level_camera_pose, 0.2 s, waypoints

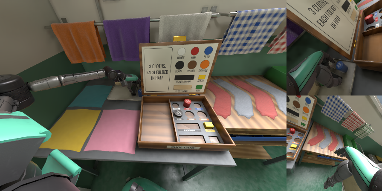R 489 151 59, 0 100 0, 43 0 90, 96, tips 15 -12 123, 21 106 124, 4 106 125, -13 107 122, -28 104 102. L -75 408 516, 11 98 14, -78 17 -61, 36, tips 15 -12 124, 15 -82 125, 7 -43 74, -10 -41 66, -21 -39 60. Base. Head 26 35. Camera 489, -4 68 74, 100 6 0
R622538265500600500543500590096t500500500i500500500m500500500r500500500l500500500 L481602379511598514422517439036t500500500i500500500m500500500r500500500l500500500 B500500500 E500500

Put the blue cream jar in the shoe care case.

L487606381511598515423518439036
